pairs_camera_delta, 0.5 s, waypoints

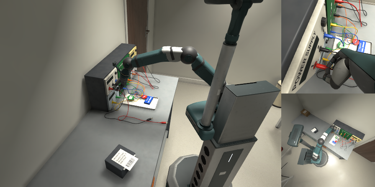R -181 -16 1195, -65 76 6, 33 20 92, 0, tips 17 37 105, 19 53 107, 6 44 67. Base. Camera 857, 0 -81 -58

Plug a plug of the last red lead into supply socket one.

position x=-15 y=-3 z=+3 rotation rx=+0.1 ry=-0.1 rz=+0.9 grip=+1 thumb thumb_x=+2 thumb_y=+10 thumb_z=-5 index index_x=+3 index_y=-11 index_z=-6 middle middle_x=+0 middle_y=+1 middle_z=-4 | base forward=+0 left=+0 turn_left=+0.0
